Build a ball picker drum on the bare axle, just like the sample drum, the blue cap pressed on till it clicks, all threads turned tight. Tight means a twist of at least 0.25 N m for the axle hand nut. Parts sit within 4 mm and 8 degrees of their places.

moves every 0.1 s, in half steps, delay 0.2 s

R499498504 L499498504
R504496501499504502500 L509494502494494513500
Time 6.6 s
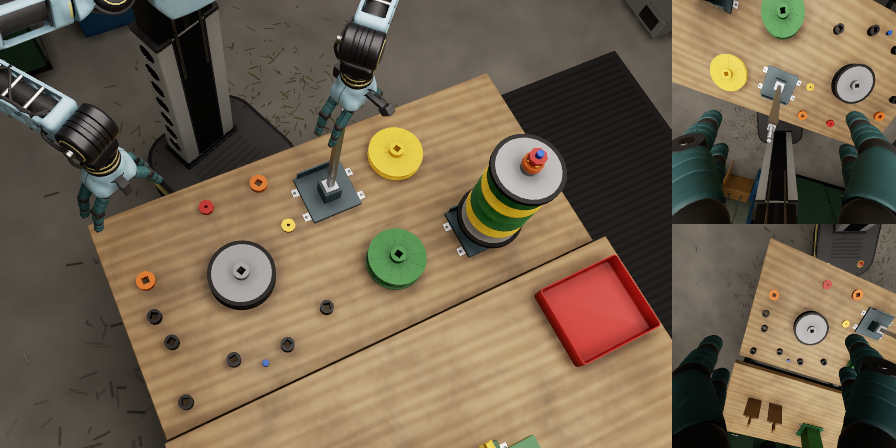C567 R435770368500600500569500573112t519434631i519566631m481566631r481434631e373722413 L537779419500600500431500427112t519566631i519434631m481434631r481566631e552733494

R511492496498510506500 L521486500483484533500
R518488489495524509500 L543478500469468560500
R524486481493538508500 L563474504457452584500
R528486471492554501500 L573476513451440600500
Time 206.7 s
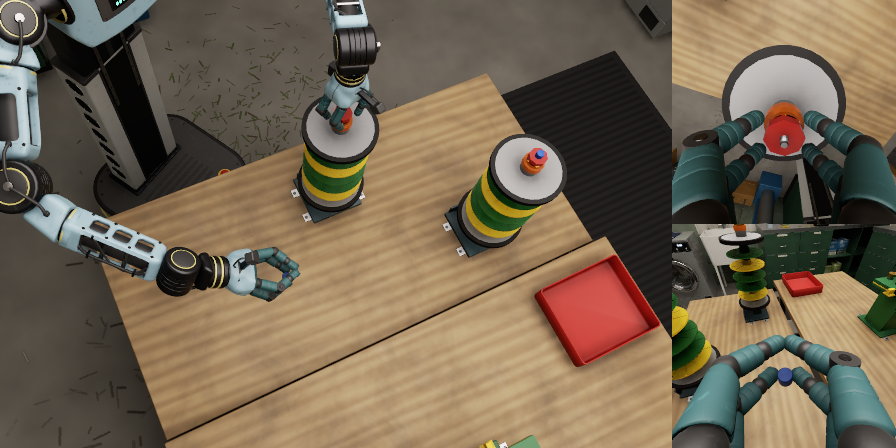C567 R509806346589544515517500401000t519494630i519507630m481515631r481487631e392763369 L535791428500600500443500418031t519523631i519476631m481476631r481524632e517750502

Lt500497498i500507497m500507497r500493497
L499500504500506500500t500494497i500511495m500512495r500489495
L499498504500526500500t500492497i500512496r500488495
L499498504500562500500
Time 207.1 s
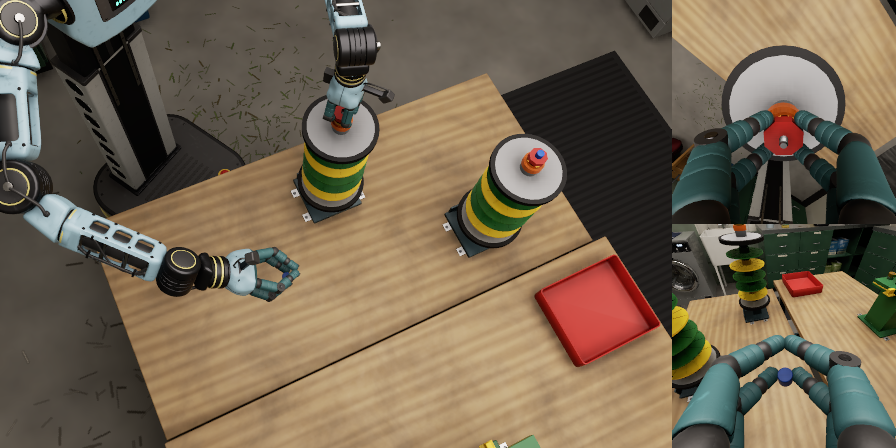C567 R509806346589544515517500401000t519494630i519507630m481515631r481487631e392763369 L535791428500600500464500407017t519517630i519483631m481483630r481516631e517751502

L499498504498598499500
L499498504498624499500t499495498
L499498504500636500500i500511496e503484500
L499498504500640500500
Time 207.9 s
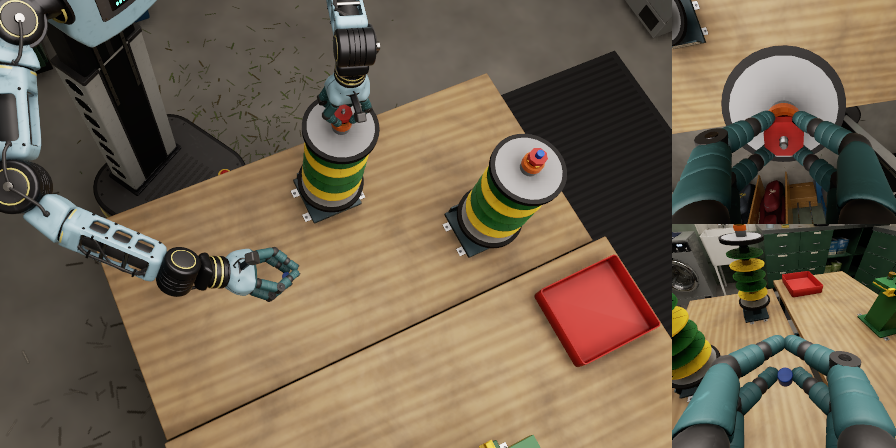C567 R509806346589544515517500401000t519494630i519507630m481515631r481487631e392763369 L535791428500600500400500492015t519516630i519484630m481484630r481515631e518748502

Ri500496499 L499498504500642500500
L500498503500642500500
L499498504500642500500
L499498504500640500500
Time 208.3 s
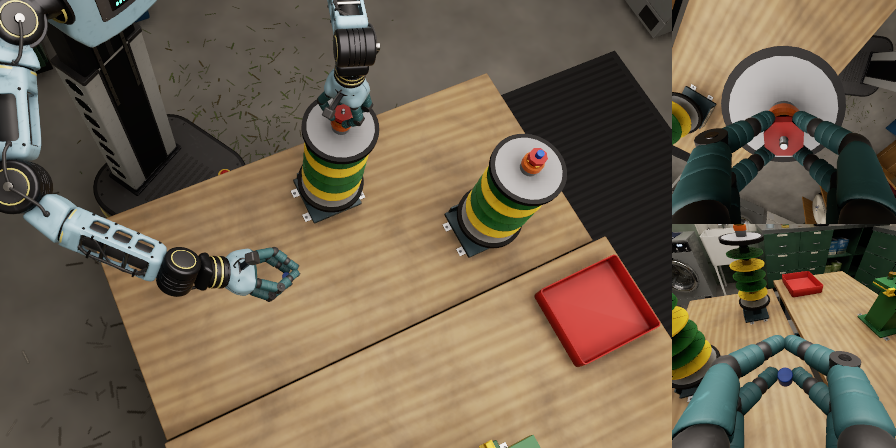C567 R509806346589544515517500401000t519494630i519507630m481515631r481487631e392763369 L535791428500600500423500564015t519516630i519484630m481484630r481515631e518746503

L497498503500640500500
L497498503502640501500e500484494
L497498503502640501500
L499498504500640500500
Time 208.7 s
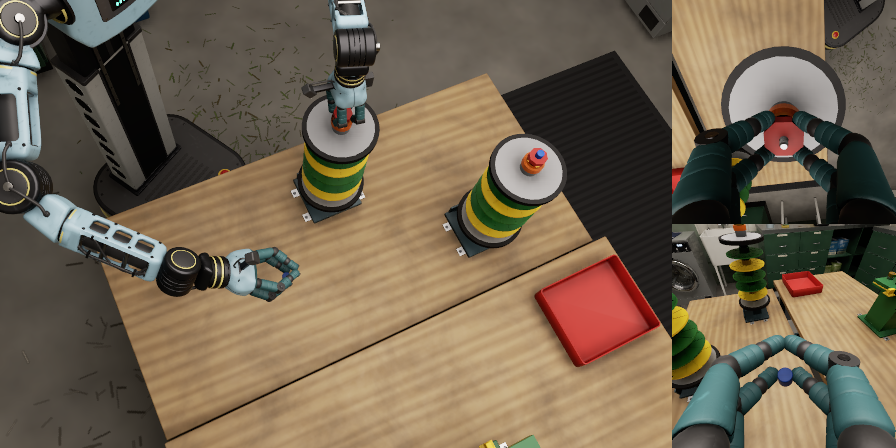C567 R509806346589544515517500401000t519494630i519507631m481515631r481487631e392763369 L535791428500600500490500600015t519516630i519484630m481484630r481515631e518745503

L499498504500640500500
L499498504500642500500
L499498504500642500500
L499498504500642500500
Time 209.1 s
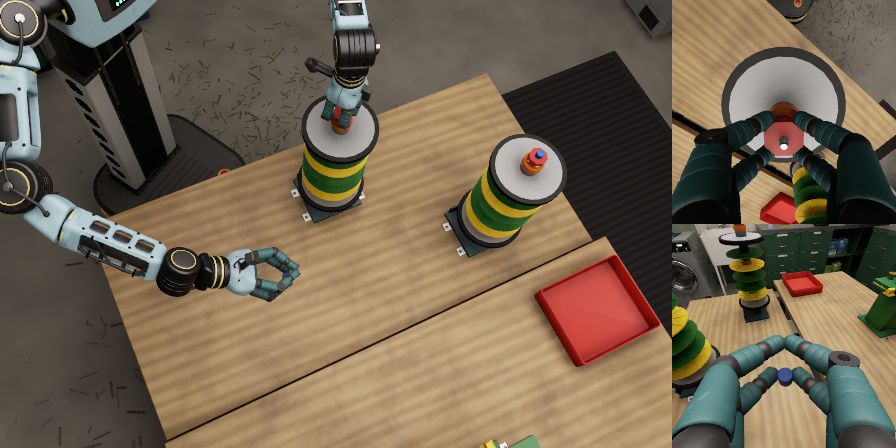C567 R509806345589544515517500401000t519494630i519507631m481515631r481487631e392763369 L535791428500600500562500578015t519516630i519484630m481484630r481515631e519744503

L499498504500640500500e500490500
L499498504500642500500
L499498504500634500500
L499498504500600500500i500512495m500507497r500487495
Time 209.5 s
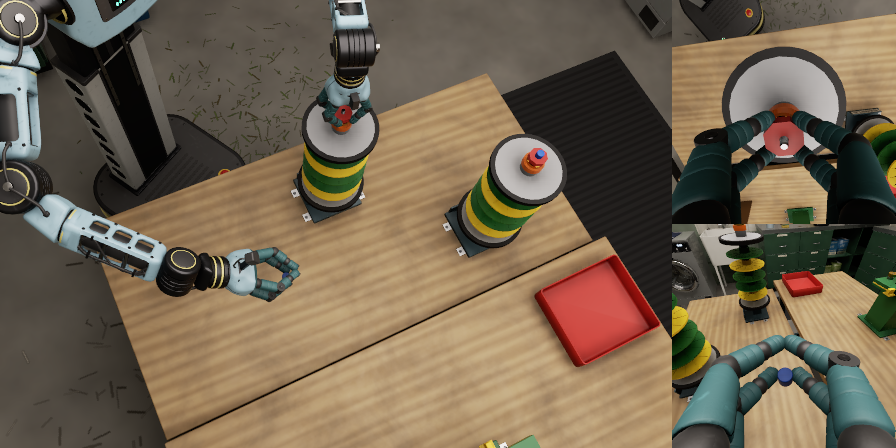C567 R509806345589544515517500401000t519494630i519507631m481515631r481487631e392763369 L535791428500600500599500512015t519515630i519483631m481486630r481516631e519743503

hold
Lm500507497r500487495
Ri500497498
hold
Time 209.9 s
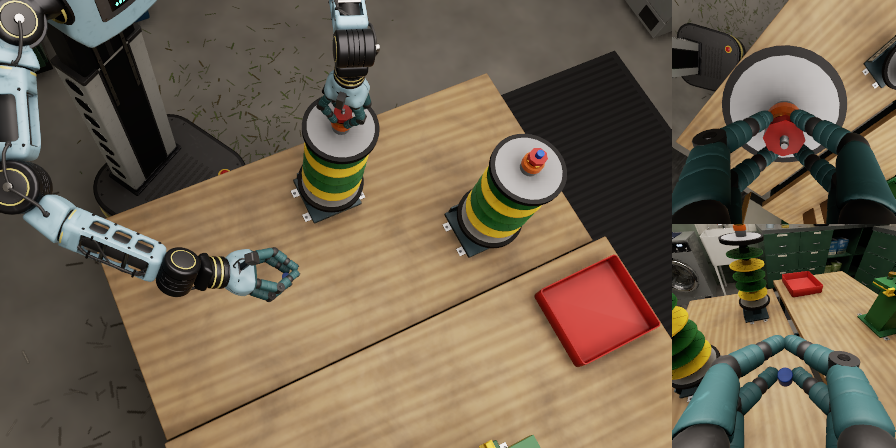C567 R509806345589544515517500401000t519494630i519507631m481515631r481487631e392763369 L535791428500600500593500463015t521513629i519482631m481488629r481516631e519742503

hold
R505490525500492500500i500497499 Lt499498499i500511496m500504498r500490496
R514482549500484500500 L500492506t499504501i500504499m500497501r500498499
R524472579500474500500 L500474506t499511501i500495500m500488501r500507500
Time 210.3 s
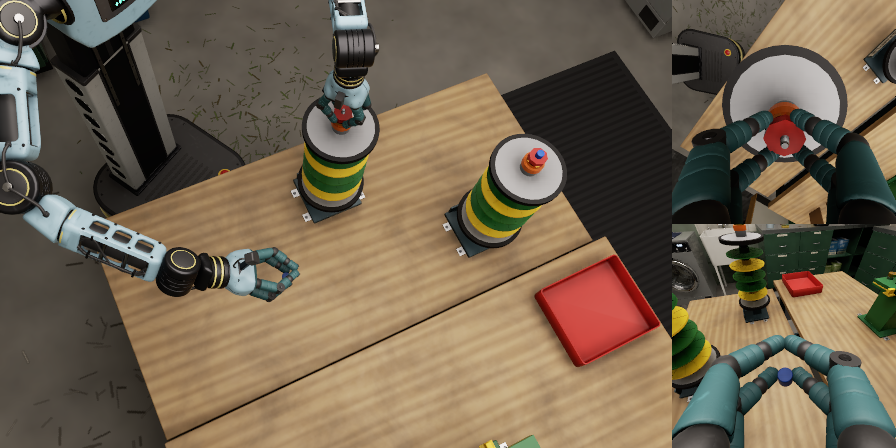C567 R509806346589544515517500401000t519494630i519507630m481515631r481487631e392763369 L535791428500600500592500462015t521513629i519482631m481489629r481516630e519742503

R530464600500468500500 L502452507t498513502i500492501m500485502r500510501
R534458614500462500500 L508436515t498511501i500492500m500486501r500510500
R535454622500460500500 L516436524t498505501i500495500
R535456625500458500500 L535454546500502500500i500498500m500497500r500502500
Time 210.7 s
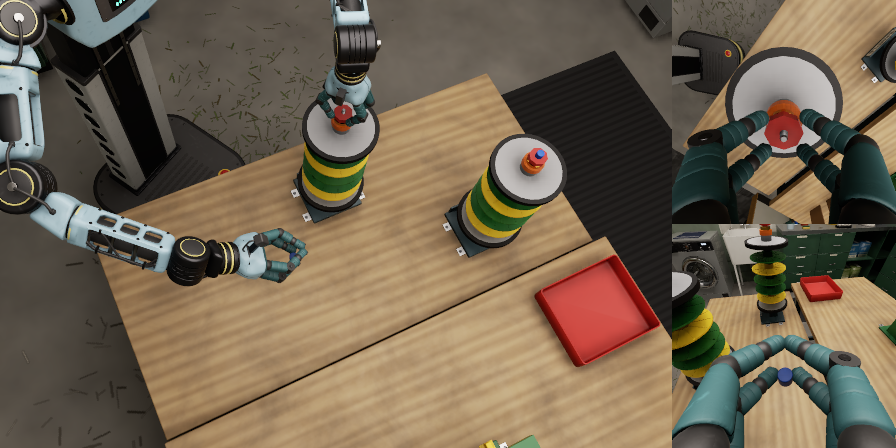C567 R514801360585544529532500405000t519494630i519507630m481515631r481487631e395763369 L535786428500600500592500461033t520525631i519476631m481476631r481524631e519740503

R535454625500458500500e556488506 L553472564t499500500
R535456625500460500500 L572488585m500501500
R536454626500460500500i500496499 L584496599t500499500e518492568
R536454626500462500500 L587498604
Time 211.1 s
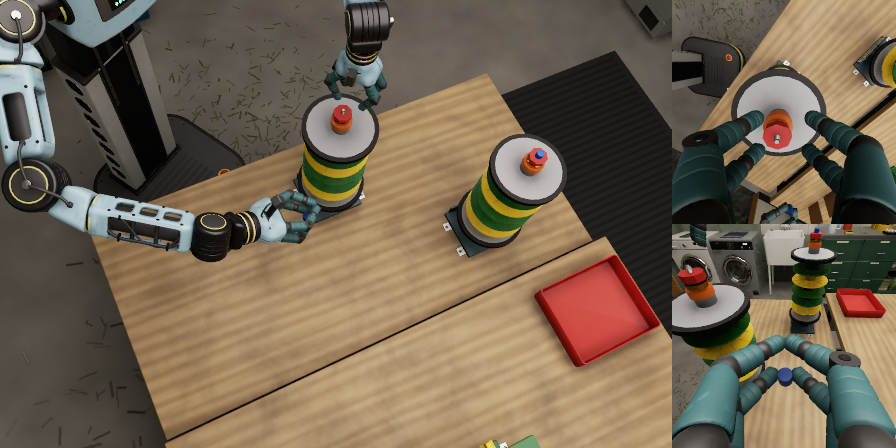C567 R520794379576544547553500415000t519494630i519507630m481515631r481487631e403761369 L543780436500600500592500460037t519527631i519473631m481473631r481526631e521738510

R535452625500464500500 L584498604
R532452625500466500500 L574498592
R528454624500468500500 L560498575
R526454620500470500500 L536500547
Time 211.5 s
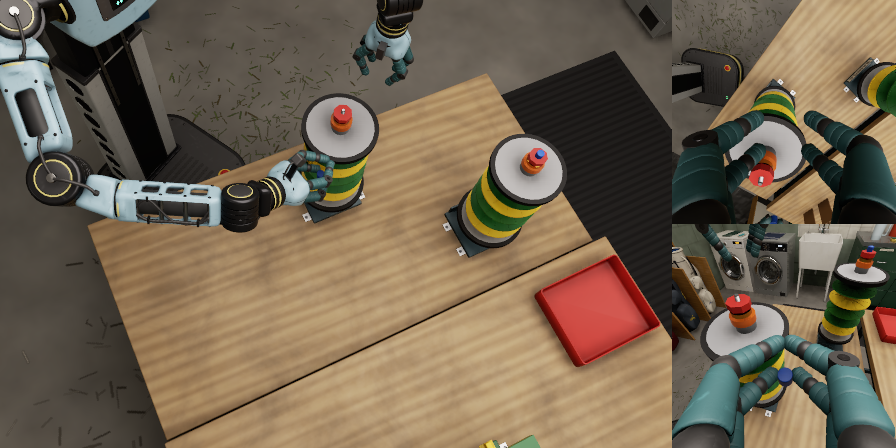C567 R526787400565544562569500428000t519494630i519507631m481515631r481487631e413760372 L557780452500600500592500460036t519526631i519473631m481474631r481526631e524737521

R525458612500472500500 L517500523
R521464592501478498500e557484528 L503500508
R515472571501484498500
R508482543500490500500
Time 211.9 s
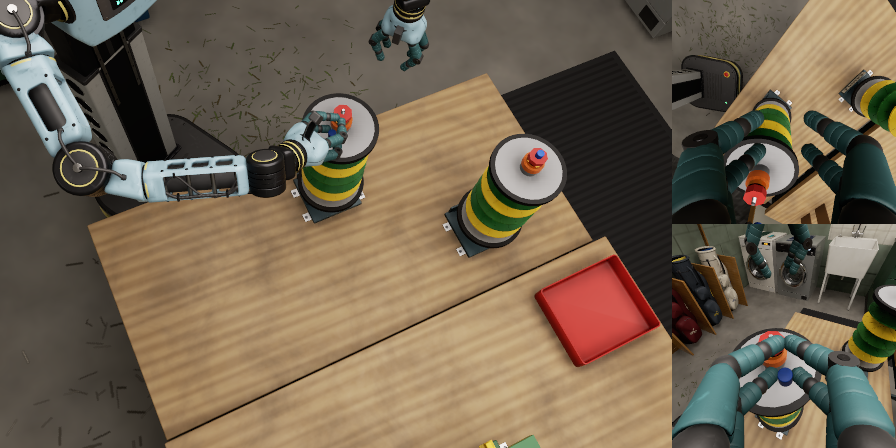C567 R531781418554544571579500439000t519494630i519507631m481515631r481487631e423758376 L562780458500600500592500460036t519526631i519473631m481474631r481526631e524737524

hold
R498496509500498500500
hold
hold
